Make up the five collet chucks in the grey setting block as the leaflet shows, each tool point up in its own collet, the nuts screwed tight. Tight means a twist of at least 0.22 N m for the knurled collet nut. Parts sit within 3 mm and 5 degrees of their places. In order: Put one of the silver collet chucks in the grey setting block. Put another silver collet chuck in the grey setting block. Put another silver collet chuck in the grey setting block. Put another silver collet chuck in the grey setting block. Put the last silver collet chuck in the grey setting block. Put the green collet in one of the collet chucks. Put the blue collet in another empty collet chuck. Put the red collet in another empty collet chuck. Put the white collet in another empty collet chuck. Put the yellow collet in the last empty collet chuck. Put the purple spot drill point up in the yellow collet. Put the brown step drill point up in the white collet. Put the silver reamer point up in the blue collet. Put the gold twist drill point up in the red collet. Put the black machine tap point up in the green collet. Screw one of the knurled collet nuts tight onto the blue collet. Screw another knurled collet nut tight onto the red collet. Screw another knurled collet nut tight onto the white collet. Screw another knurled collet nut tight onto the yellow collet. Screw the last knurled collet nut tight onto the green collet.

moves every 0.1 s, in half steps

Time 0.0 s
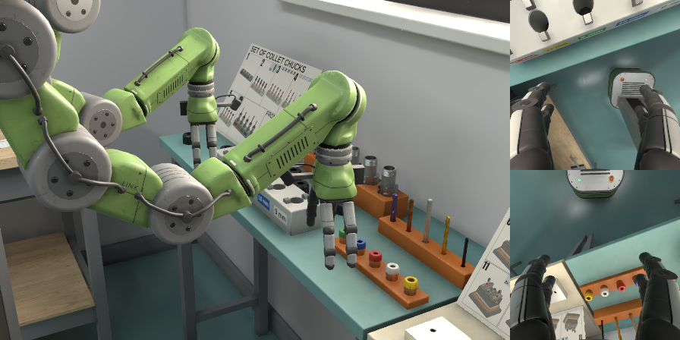C523 R529627482500600500487500599126t518426647i518574647m482574647r482426647e466592446 L466628582500600500513500401126t518574647i518426647m482426647r482574647e417586527

R498498499 L498498499
R497492498 L498492499
R497480498e500482500 L498478499e500482500
R497464498e502466501 L497464498e500466500
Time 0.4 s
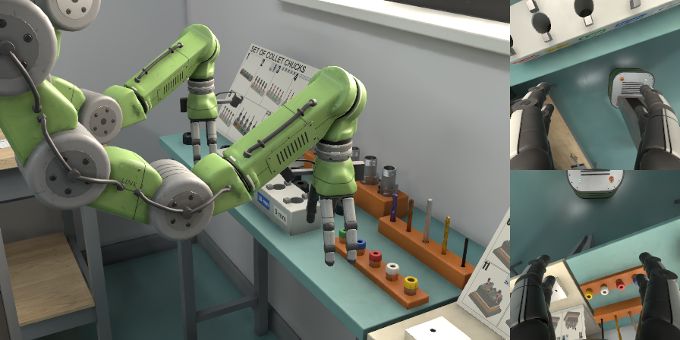C523 R529625482500600500487500599126t518426647i518574647m482574647r482426647e466591447 L466624582500600500512500401126t518574647i518426647m482426647r482574647e417585527

R500452497e503456500 L497454498e500456500
R498454496e503456500 L498456496e500458500
R498464496e500462500 L498464496e500464500
R497482498e500480500 L498480499e500480500
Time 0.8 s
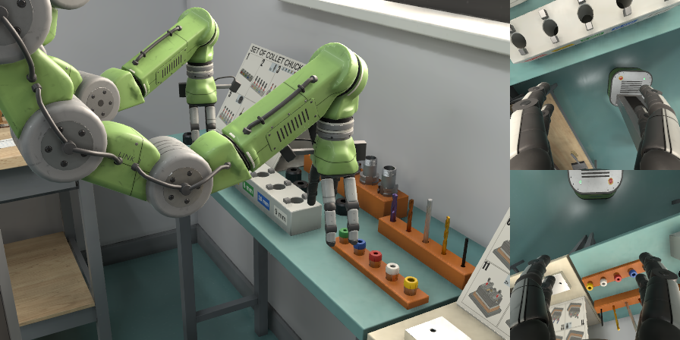C523 R529616482500600500487500599126t518426647i518574647m482574647r482426647e466581447 L466616581500600500513500401126t518574647i518426647m482426647r482574647e417576527

Re498492499 L498494499
hold
hold
hold
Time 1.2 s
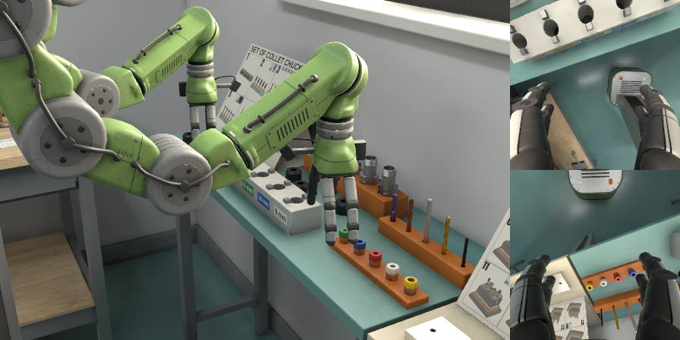C523 R529616482500600500487500599126t518426647i518574647m482574647r482426647e466580446 L466616582500600500513500401126t518574647i518426647m482426647r482574647e417575527

R498496496t500502500i500499500m500499500r500501500 L506496487500512500500t500498500i500502500m500502500r500498500
R497496490t500507500i500493500m500493500r500507500 L512496472500526500500t500493500i500507500m500507500r500493500
R498496483t500512500i500488500m500488500r500512500 L527494450501548498500t500488500i500512500m500512500r500488500
R497496475t500511500i500489500m500489500r500511500 L539494429501568498500t500489500i500511500m500511500r500489500
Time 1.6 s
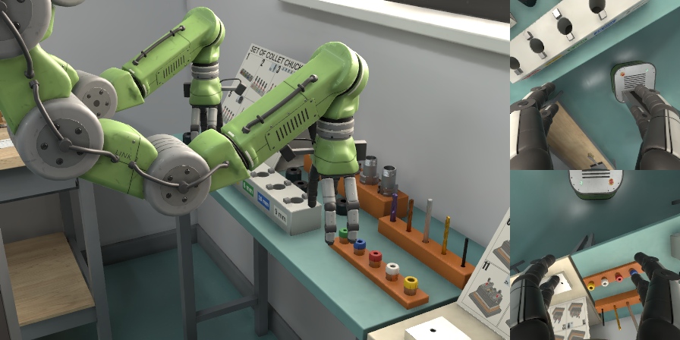C523 R529616480500600500487500599112t518436647i518564647m482564647r482436647e466580446 L471616574500600501486501401113t518564647i518436647m482436647r482564647e416575525

R496494469t500509499i500490499m500490499r500510499 L546492416500582500500t500491500i500511500m500511500r500489500
R494494462t500506500i500489500m500489500r500511500 L548492410500588500500t500494500i500511500m500511500r500489500
R495492455t500504500i500489500m500489500r500511500 L550492412500590500500t500496500i500511500m500511500r500489500
R495492448t500505500i500488500m500488500r500512500 L551492410500590500500t500495500i500511500m500511500r500489500
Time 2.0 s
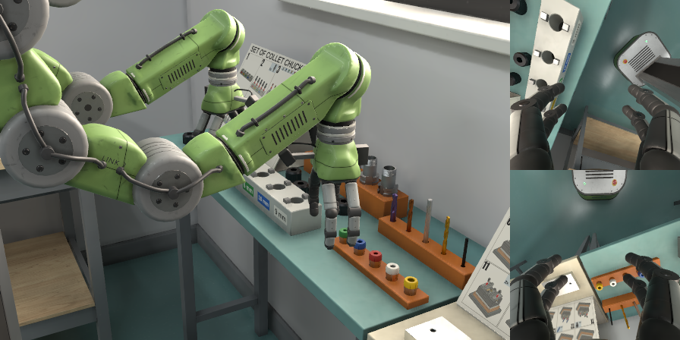C523 R528615473500600500487500599093t518443647i518553647m482553647r482447647e464580442 L480614558500600502435501424093t518557647i518447647m482447647r482553647e416576523

R495490448t500507500i500489500m500489500r500511500 L551492410497590500500t500493500i500511500m500511500r500489500
R495490445500500500500t500508500i500489500m500489500r500511500 L550492412497590500500t500492500i500511500m500511500r500489500
R495490445t500509500i500488500m500488500r500512500 L552492411498590499500t500491500i500512500m500512500r500488500
R493492444t500509500i500488500m500488500r500512500 L551492410500590500500t500491500i500512500m500512500r500488500
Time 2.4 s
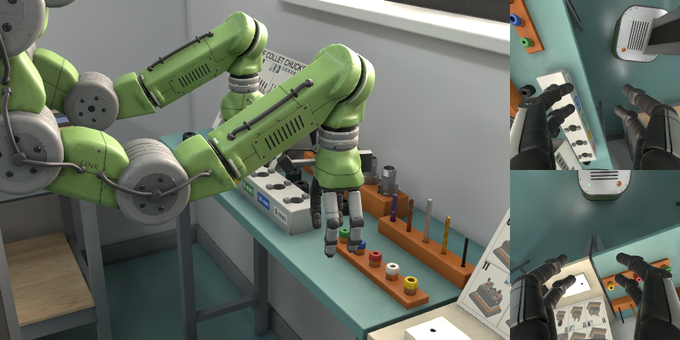C523 R528613460500600501487499599067t518454647i518538647m482538647r482462647e460579436 L493613537500600501401500489068t518546647i518462647m482462647r482538647e420576522

R495492445t500509500i500489500m500489500r500511500 L551492410500590500500t500491500i500511500m500511500r500489500
R495492445t500509500i500495500m500495500r500505500 L550492412497590500500t500492500i500505500m500505500r500495500
R495492445t500511500i500496500m500496500r500503500 L551492413497590500500t500489500i500504500m500504500r500496500
R495490448t500503500i500494499m500494499r500506499 L551492413498590499500t500498499i500505499m500505499r500495499
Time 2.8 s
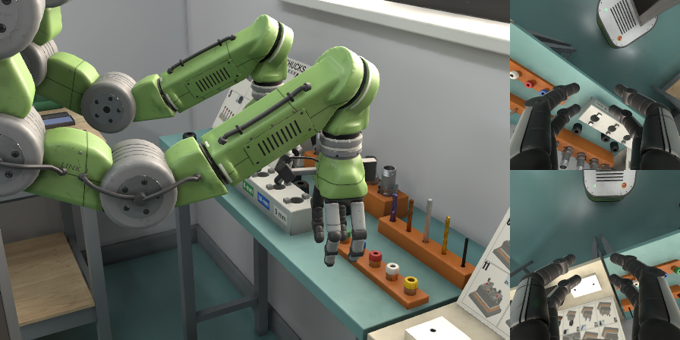C523 R527611450500600501487499599050t518464647i518530647m482530647r482469647e457577431 L503612521500600501411499546051t518536647i518469647m482469647r482531647e430576520

R496490453t500509498i500483496m500483496r500517496 L550492412498590499500t500490498i500517496m500517496r500483496
R495492461t500504500i500501500m500501500r500501500 L550492412498588499500t500496500i500501500m500501500r500500499
R495496468t500507499i500496499m500496499r500504499 L549492416498584499500t500493499i500505499m500505499r500495499
R496496476t500500501i500509502m500509502r500491502 L544492425498576499500t500499501i500492502m500492502r500508502
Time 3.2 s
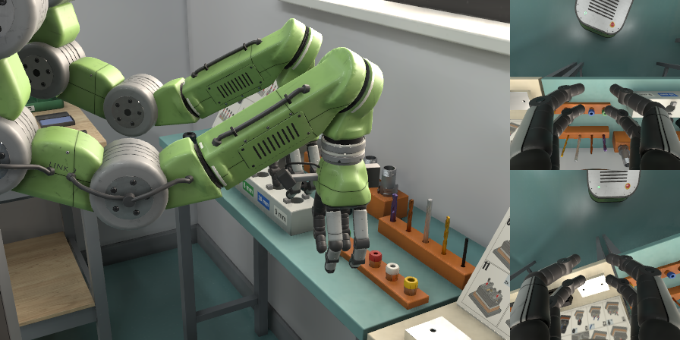C523 R526610441500600501487499599035t518472646i518523646m482523646r482477646e456576428 L515610500500600501464499593035t518528646i518477646m482477646r482523645e443575514

R497496485i500505501m500505501r500494501 L531492445498558499500i500494501m500494501
R497496490 L517494465498536499500t500501501
L507496485498516499500
hold
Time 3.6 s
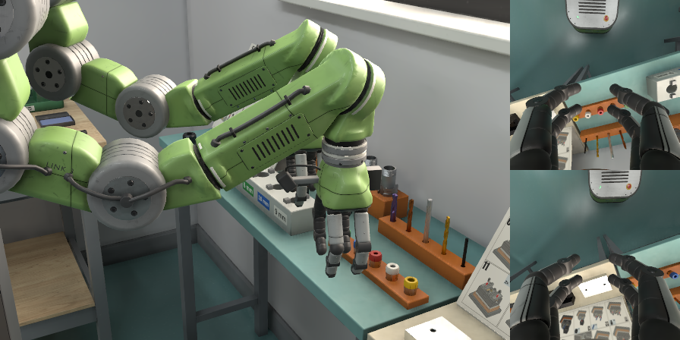C523 R526610439500600500487500599041t518471647i518528647m482528647r482471647e455575427 L519610493500600500487500599041t518529647i518471647m482471647r482528647e449575510

hold
L498498503501500498500
hold
hold
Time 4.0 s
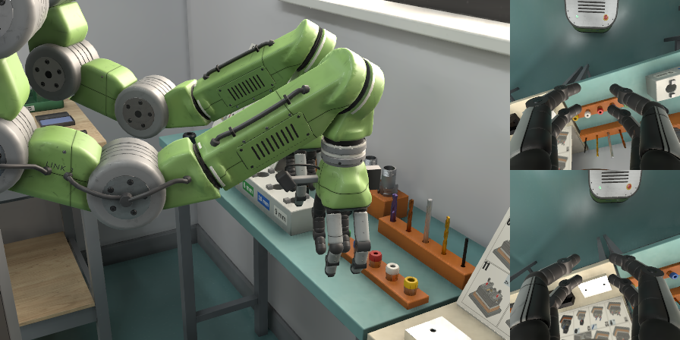C523 R526610439500600500487500599041t518471647i518528647m482528647r482471647e455575427 L519610493501600501487499599042t518529647i518471647m482471647r482528647e449575510

hold
hold
Re484458498 L496498502e486460504
R494496501e503502500 L494498501e483450505
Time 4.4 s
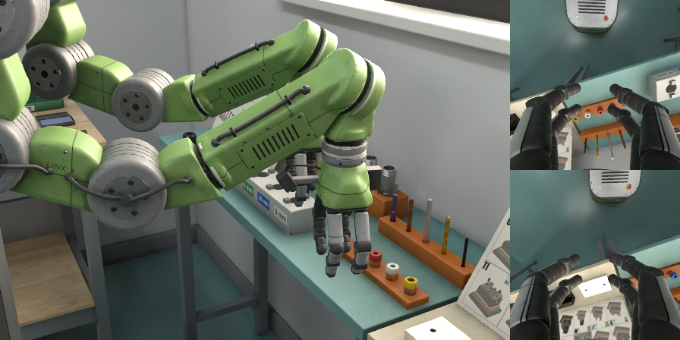C523 R526610439500600500487500599041t518471647i518528647m482528647r482471647e455575427 L519610493500600501487499599042t518529647i518471647m482471647r482528647e448572511

hold
L497498500498500499500
hold
hold
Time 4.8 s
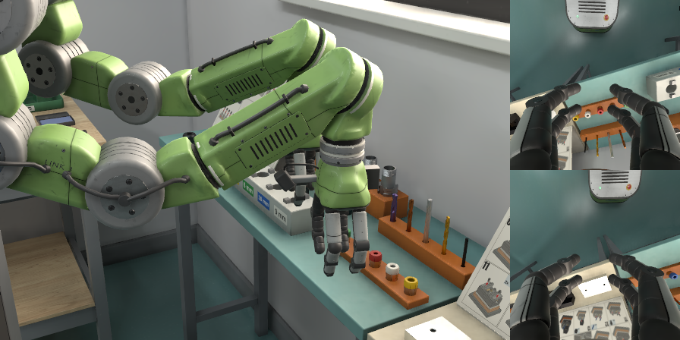C523 R526609439500600500487500599041t518471647i518528647m482528647r482471647e455575427 L519609493501600500487500599042t518529647i518471647m482471647r482528647e446569511

B501503502
B505510508
B511521516
B517532525
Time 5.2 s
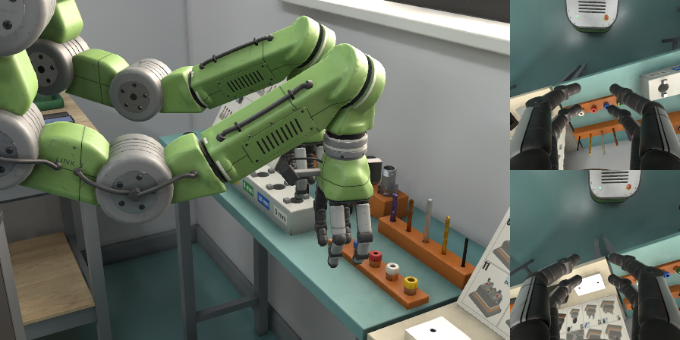C523 R528609444500600501485499599041t518471647i518528647m482528647r482471647e458575433 L519609499501600501485499599042t518529647i518471647m482471647r482528647e447569517

B521542533
B524550539
B527555543
B528558545
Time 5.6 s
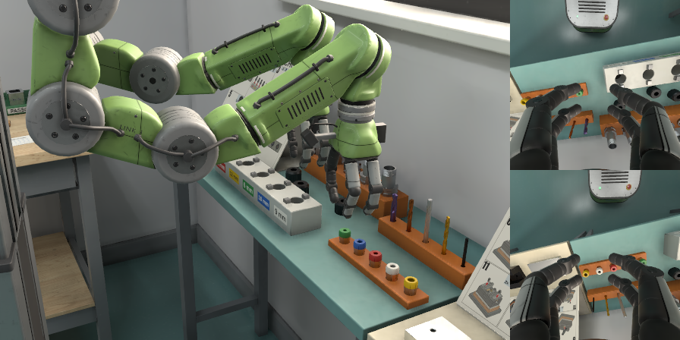C523 R538610489500600500472500596041t518471647i518528647m482528647r482471647e468575462 L523610542500600500472500596042t518529647i518471647m482471647r482528647e448569544

B528559545
B527556544
B525552541
B522546536
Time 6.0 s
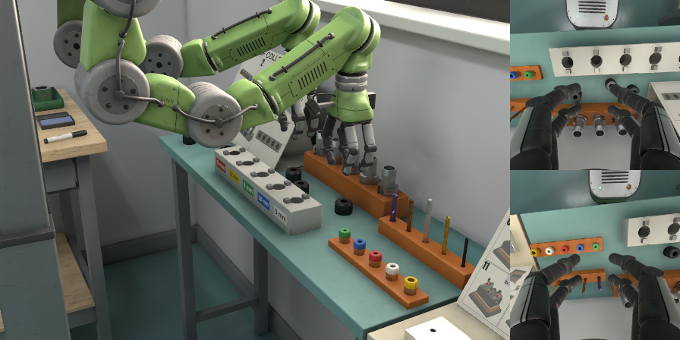C523 R542609531500600500461500592041t518471647i518528647m482528647r482471647e476575496 L520610581501600500460500592042t518529647i518471647m482471647r482528647e446569575

B519538529
B515528522
B509517514
L499496489
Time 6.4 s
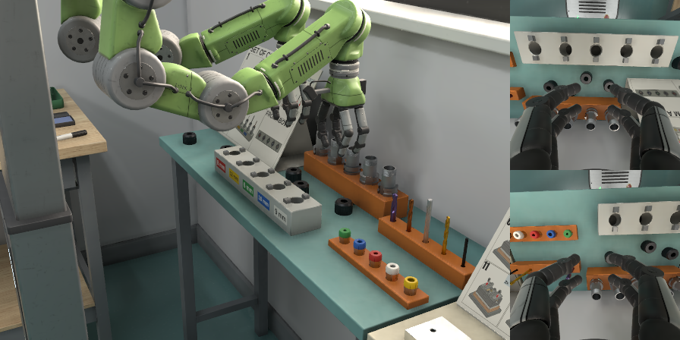C523 R542609551500600499456501590041t518471647i518528647m482528647r482471647e478575515 L517610600501600500455501589042t518529647i518471647m482471647r482528647e443569591

hold
hold
hold
hold
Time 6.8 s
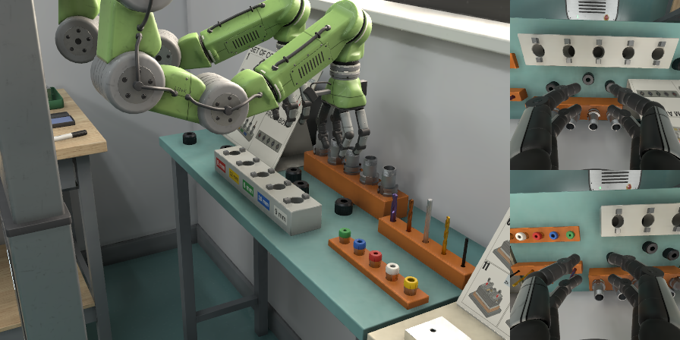C523 R542609548500600501456499590041t518471647i518528647m482528647r482471647e478575515 L517609597501600501455500589042t518529647i518471647m482471647r482528647e443569592

hold
hold
hold
hold
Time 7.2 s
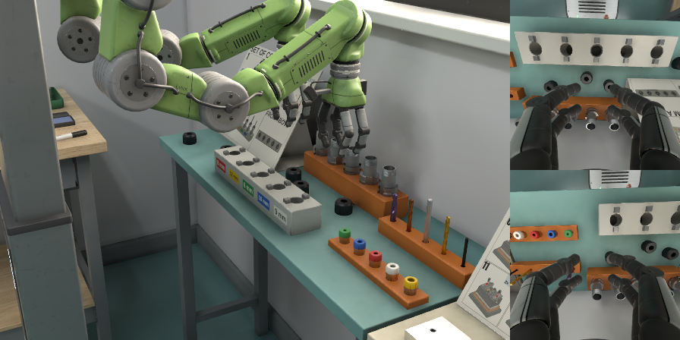C523 R542610550500600500455500590041t518471647i518528647m482528647r482471647e479575515 L517610599501600500455500589042t518529647i518471647m482471647r482528647e443569592

hold
R506502502500488500500 L507502501500490500500
R518508509500470500500e520494511 L518508509500478500500
R537516521500446500500e529484515 L535516520500458500500
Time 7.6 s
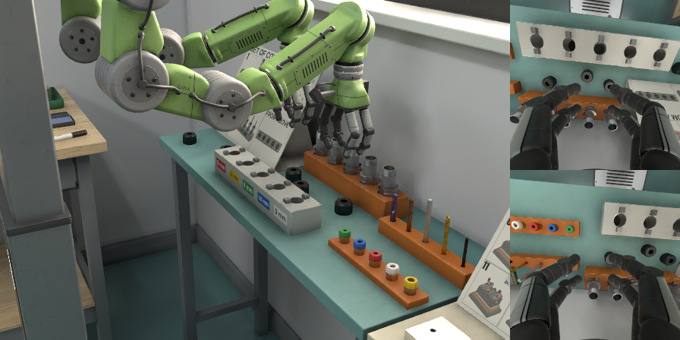C523 R545611551499600500442500582041t518471647i518528647m482528647r482471647e480574516 L520611600500600500445500584042t518529647i518471647m482471647r482528647e445568592

R549522528500426500500e538482520 L550522524500440500500
R558524533501412498500e543482524 L560524527500426500500
R561526533501406498500 L566526529500418497500
R562526531502406497500 L568526531501416496500
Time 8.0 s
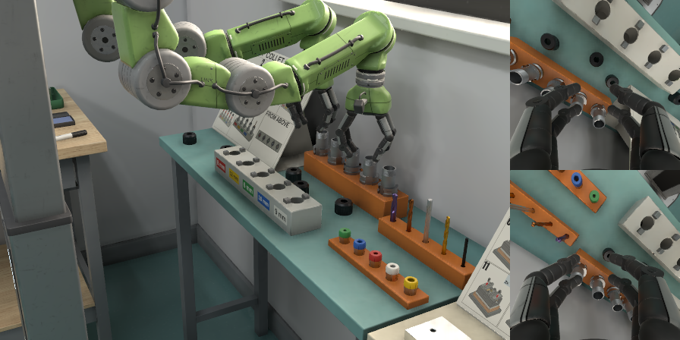C523 R558617558499600500405499530041t518471647i518528647m482528647r482471647e490570521 L533617606499600500409499542042t518529647i518471647m482471647r482528647e456565595

R559526532502406497500 L566526529501418498500
R558524530501408496500 L562524528500422497500
R553522529501414496500 L556522526501430496500
R538516523502436497500 L539516518501448496500
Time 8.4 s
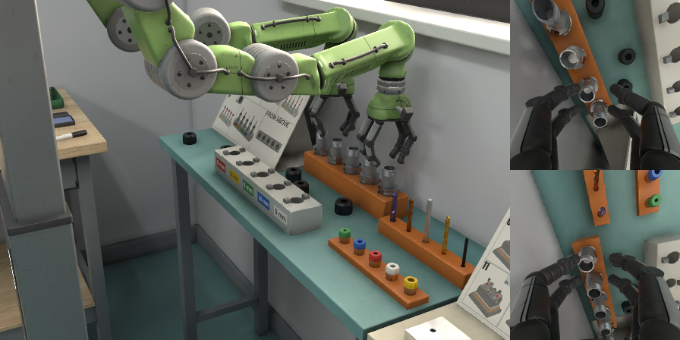C523 R570622564499600500406499467041t518471647i518528647m482528647r482471647e501564527 L547622612499600500401499490042t518529647i518471647m482471647r482528647e469558599

R523508516501458498500 L524508511501468496500
R509502505501480498500 L509502505501484498500
hold
hold
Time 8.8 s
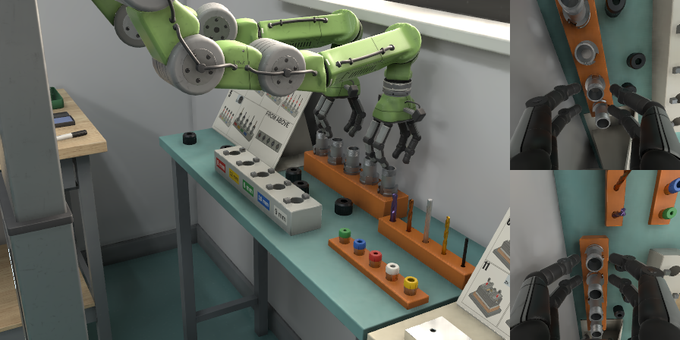C523 R572623565499600500411499455041t518471647i518528647m482528647r482471647e504562529 L549623613499600500402499479042t518529647i518471647m482471647r482528647e473555599

hold
R497510500500496497500 L496512502500500497500
R498526503500492497500 L496528502
R498544503500488500500 L496544502
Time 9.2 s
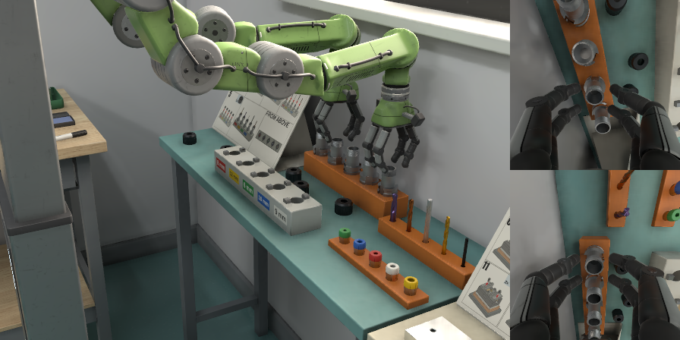C523 R572627566500600500412500452041t518471647i518528647m482528647r482471647e503563529 L549627613500600500402500479042t518529647i518471647m482471647r482528647e472557600

R497552500500488500500 L496552502
R496550499500492500500 L496550502
R496540499501496498500t500503500i500497500m500497500r500503500 L497542500t500497500i500503500m500503500r500497500
R497530500t500505500i500495500m500495500r500505500 L497532500t500495500i500505500m500505500r500495500
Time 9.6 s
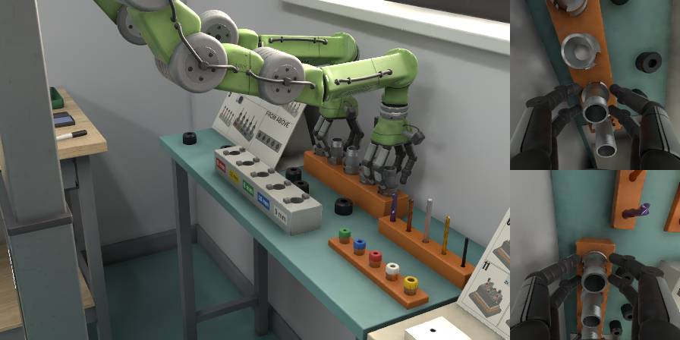C523 R572637566500600500415500447041t518471647i518528647m482528647r482472647e504566529 L549637613500600500402500479041t518528647i518471647m482471647r482528647e473559600

R497526498t500505500i500495500m500495500r500505500 L496526499500500497500t500494500i500505500m500505500r500495500
Rt500505500i500495500m500495500r500505500 L496512499t500494500i500505500m500505500r500495500
R496504499t500505500i500495500m500495500r500505500 Lt500494500i500505500m500505500r500495500
Rt500501500i500495500m500498500r500500499 Lt500500499i500505500m500505500r500495500
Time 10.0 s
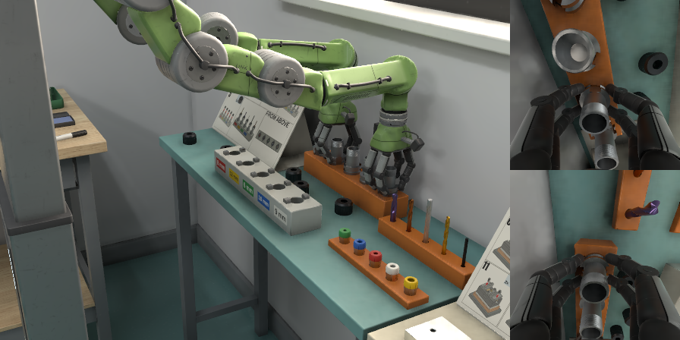C523 R572640566501600500415501447029t518477647i518522647m482523647r482476647e504567529 L549640613501600500402501479029t518522647i518477647m482477647r482523647e473561600

Rt500505498i500494498m500494498r500506498 Lt500495498i500507498m500507498r500493498
Rt500514495i500481493m500480493r500520493 Lt500485494i500520492m500520492r500480492
Rt500523490i500471486m500470486r500532486 Lt500480493i500526489m500526489r500474489
Rt500519493i500476490m500475490r500526490
Ri500476490r500526490 Li500524490
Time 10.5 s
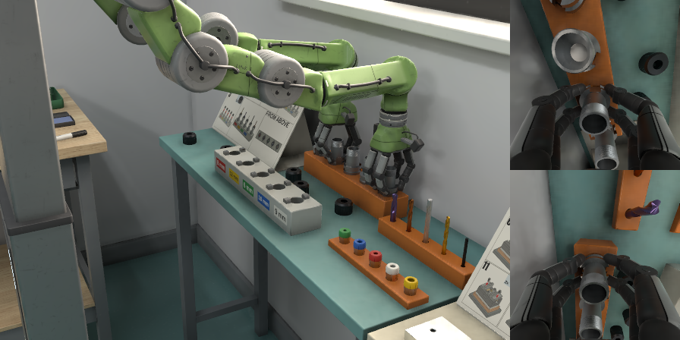C523 R572640566500600500415501447024t519480646i518520646m482521646r482478646e504568529 L549641613501600500402501479025t519520646i518479646m482479646r482521646e473561600

R496494499i500475489m500475489r500526489 L497494500
R497482500t499518493i500474489m500474489r500527489 L497482500
R498464499t499519493i500473488m500472488r500529488 L497462500
R498430499t499521491i500470485m500469485r500532485 L496428499t499481492i500528488m500528488r500472488
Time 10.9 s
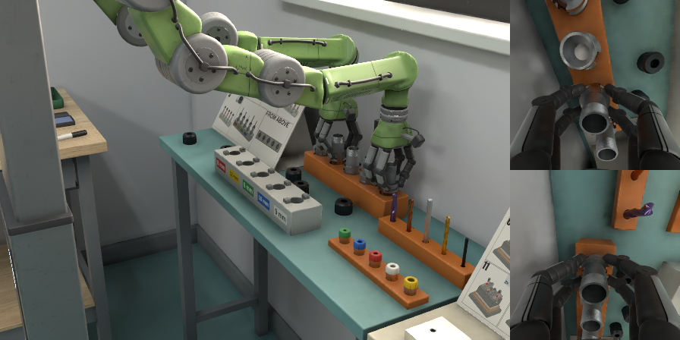C523 R572638566500600500415500447023t520480646i518520646m482521646r482478646e504567529 L549638613501600500402501479025t519520646i518479646m482479646r482521646e473560600

R491404498t499523490i500467483m500466483r500535483 L488402498500502500500t499478490i500531485m500531485r500469485e493482499
R475406496e490482497 L468408498500514500500t499476489i500534483m500534483r500466483e478496498
R453428491500502500500e475500493 L444434497500532500500e460510496
R420462485499504502500e448520482 L411468496502554501500r500467483
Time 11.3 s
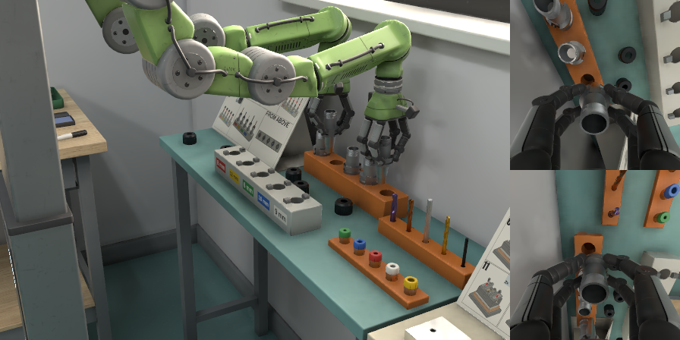C523 R566620564501600501414501448022t520481646i518519646m482521646r482478646e499566527 L542620613502600500400502495024t519520646i518479646m482479646r482520646e465561599

R397480479499506502500e426528472 L388484496502570501500
R381492477499506502500e413534465 L374494495500580503500
R379490476499506502500e412526463 L373492493500582503500
R379492476499504502500e414518460 L373496493500582503500
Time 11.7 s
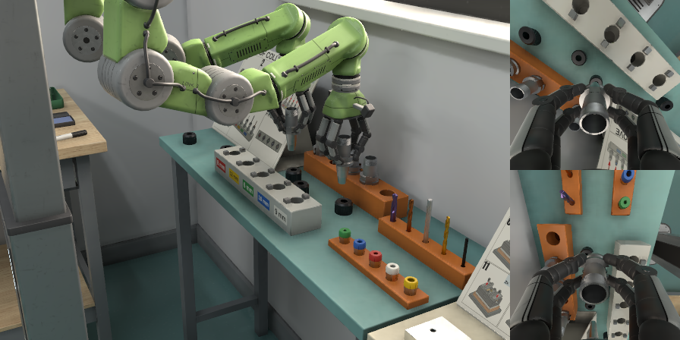C523 R542619559501600501412502452022t520481646i518519646m482521646r482478646e480573519 L516619612502600500414502551024t519520646i518479646m482479646r482520646e443572596

R383494477499504502500e417516460 L377496494500582503500
R394502480499506502500e425516459 L387502495502576504500
R410512482e437512463 L403512494502566504500
R442540487499502504500e458520472 L436540498500544503500e462512493
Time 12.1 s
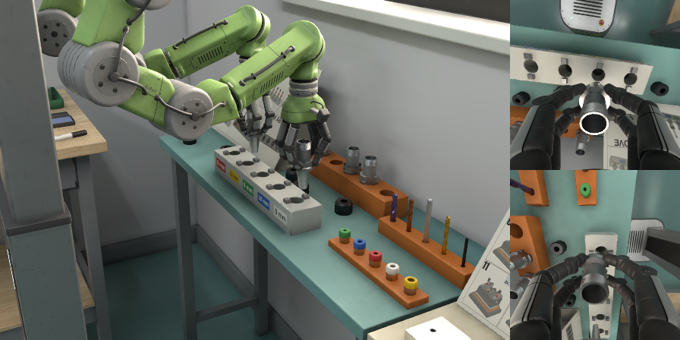C523 R521621555502600500411502454022t520482646i518519646m482521646r482478646e463577509 L494621610502600500450501586024t519520646i518479646m482479646r482520646e422578592

R471562492499502504500 L467564500500522503500
R491558498t498521490i501467483m501466483r501534484 L488562498
R499538502500500500500 L497542498500504500500
R497516500i501467484m501466483r501534484 L498518499
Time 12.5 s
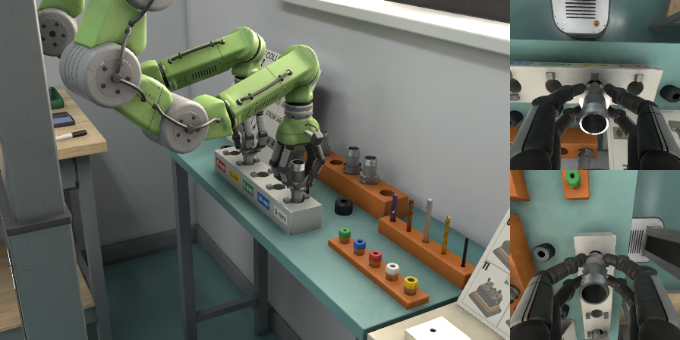C523 R520632555500600500411500455022t520481646i518519646m482521646r482478646e460582507 L492633611501600500456501590024t519520646i518479646m482479646r482520646e417583591

R494502498i501467484m501466483r501534484
Ri501467484m501466483r501534484
Ri501467484m501466483r501534484
R498496499i502467484m502466483r502534484 L497498498
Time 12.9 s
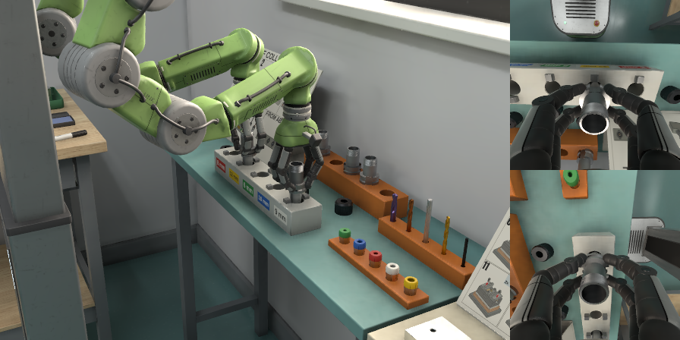C523 R519633555500600500411500455022t520481646i518519646m482521646r482478646e459582507 L491633610501600500456501590024t519520646i518479646m482479646r482520646e417583591

R500506497i502467484m502466483r502534484 L498508499500498500500
R498516496i502467483m502466483r502534484 L500518500
R497520498i502467483m502466483r502534484 L498520499
R496518499i502467483m502466483r502534484 L497518498
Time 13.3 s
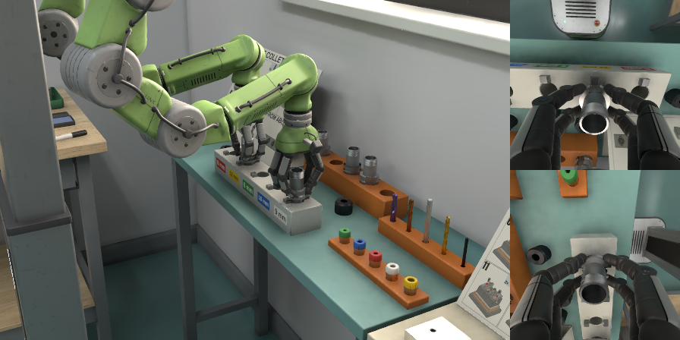C523 R519637555500600500411500455022t520481646i518519646m482521646r482478646e459584507 L492638610501600500455501589024t519520646i518479646m482479646r482520646e417584591

R497514498i502467483m502466482r502534483 L497514498
R497510498i502467483m502466482r502534483 L496510499
Ri502467483m502466483r502534484 L496504499
Ri502468484m502466483r502534484 Le505514504
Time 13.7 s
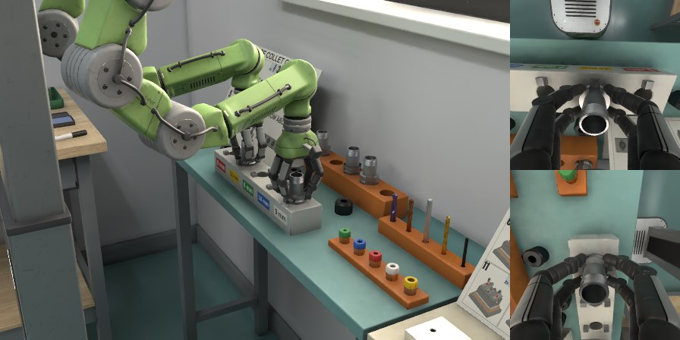C523 R519639555501600500411501455022t520481646i518519646m482520646r482478646e459585507 L491639610501600500455501589024t519519646i518479646m482479646r482520646e416585591

Ri502468483m502466483r502534483
Ri502468483m502466483r502534483
R497502498t499516493i502475489m502474489r502527489 L496504499t499482493i501527488m501527488r501474488
Rt499506498i501491497m501491497r501510497 Lt500494498i500510497m500510497r500491497
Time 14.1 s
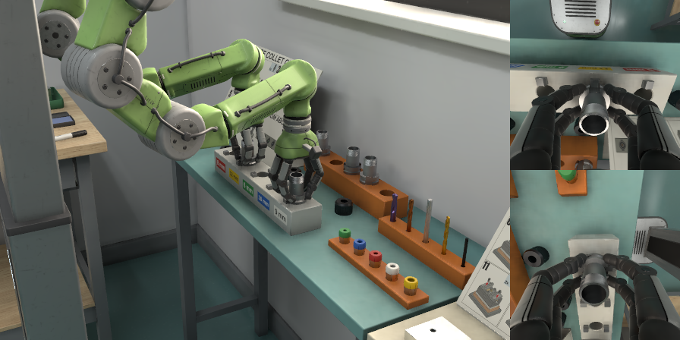C523 R519639555501600500411501455022t520481646i518519646m482520646r482478646e459585507 L491639610501600500455501589024t519519646i518479646m482479646r482520646e417586591

Rt500499500i500501500m500501500r500499500 Lt500501500i500499500m500499500r500501500
Rt500499500i500501500 Lt500501500i500499500m500499500r500501500
R498502499t500499500i500502500m500502500r500499500 Lt500502500i500499500m500499500r500501500
Rt500498500i500502500m500502500r500499500 Lt500502500i500499500m500499500r500502500
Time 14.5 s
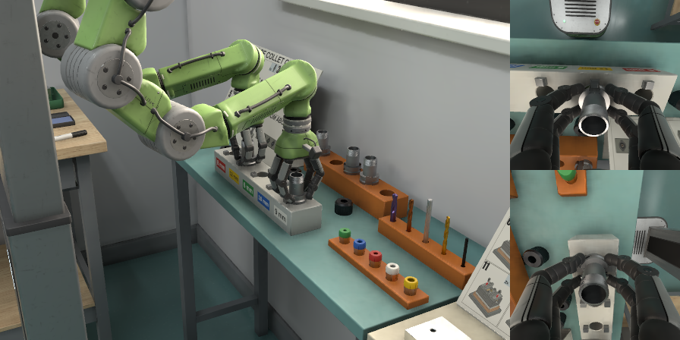C523 R519639555500600500411501455027t520479646i518522646m482523646r482475646e459585507 L491640610501600500455501589030t519522646i518476646m482476646r482523646e417586591

Rt499494500i500506500m500505500r500495500 Lt500506500i500495500m500495500r500506500
Rt499492500i500507500m500507500r500494500 L498502499t500506500i500494500m500494500r500507500
Rt499494500m500505500 L498500499
Rm500502500r500499500 Li500498500m500498500r500502500e504506501
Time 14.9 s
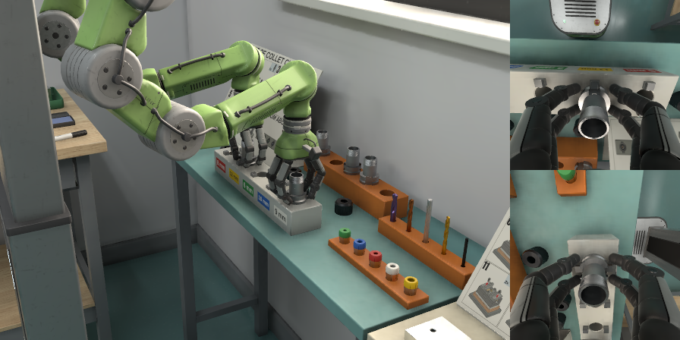C523 R519640555500600500411500455042t519471646i518528646m482529646r482470646e459585507 L491640610501600500455501589041t519528646i518471646m482470647r482529646e416586591

R498496499t499500500r500501500 L498494499
R498488499 L498482499m500501500
R497474500 L498462499
R497452500 L497432500
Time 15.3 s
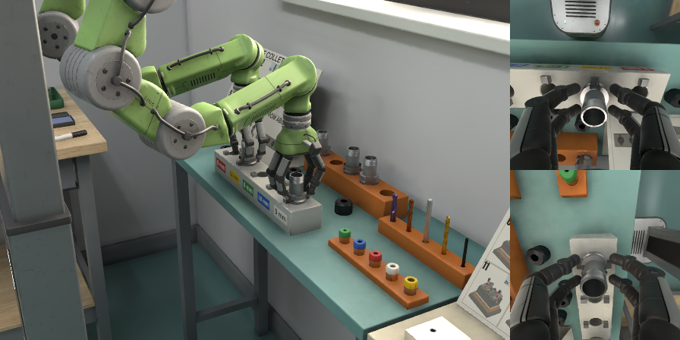C523 R519636555500600500411500455042t518471646i518529646m482529646r482471646e459584507 L491635610501600500455501589042t519528646i518471646m482471647r482529646e417586591

R498430499 L500408500502496501500
R502416501 L513420506500482503500
R511414506500504500500 L530446511499464502500
R531434519499514502500 L554476519499442502500
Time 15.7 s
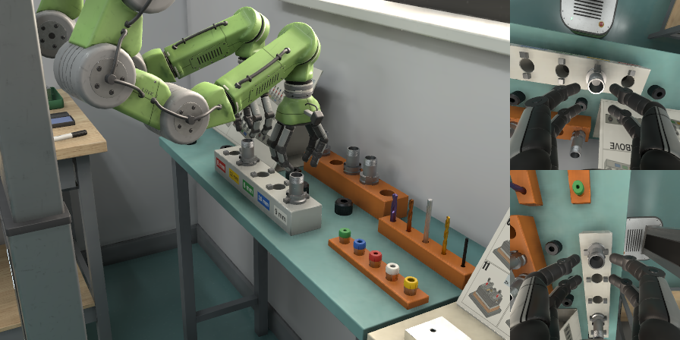C523 R520621555501600501410501456042t518471646i518529646m482529646r482471646e461578508 L494621611501600500443500582042t519528646i518471646m482471647r482529646e422578593

R554462532499522502500 L571496526500422500500
R573490543500530500500 L580504531500412500500
R584508549500536500500 L582506532500408497500
R586516550500536500500 L580504531500408497500
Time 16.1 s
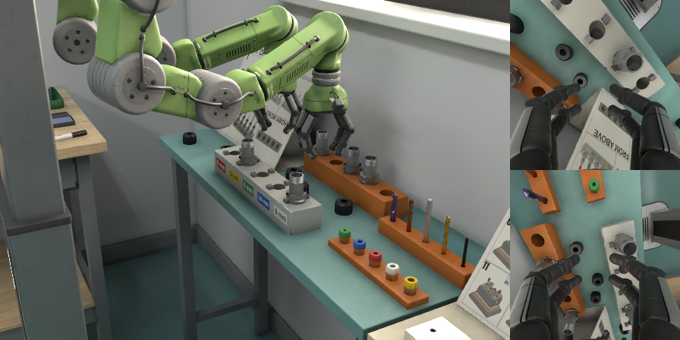C523 R537618565499600499402499479042t518471646i518529646m482529646r482471646e475574519 L513622619500600500403500526042t519528646i518471646m482471647r482529647e438572597

R583516550501536498500 L579504529500406497500
R583514550502538497500 L579504529501406498500
R584514549502538497500 L579504529502408497500
R578514544502534497500 L577502528502412497500
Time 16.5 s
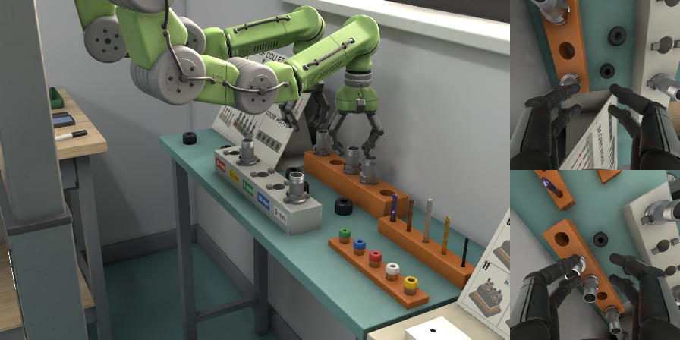C523 R555621576499600499400499506042t518471646i518529646m482529646r482471646e492571530 L530623625499600500409499459042t519528646i518471646m482471647r482529646e454563602

R566514539502528497500e555464536 L571504526501418496500
R546510529502520497500 L552502518501438496500
R526504515502514497500 L530500511500462497500
R509500505 L511498506501482498500
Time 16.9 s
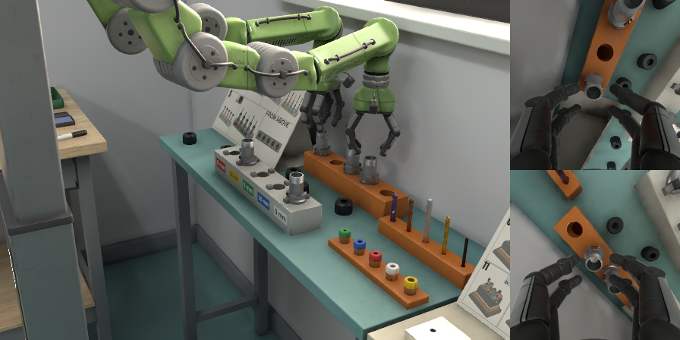C523 R564623582499600500402500519042t518471646i518529646m482529646r482471646e501565536 L541624629500600499431499427042t519528646i518471646m482471647r482529646e466556606

hold
hold
hold
hold
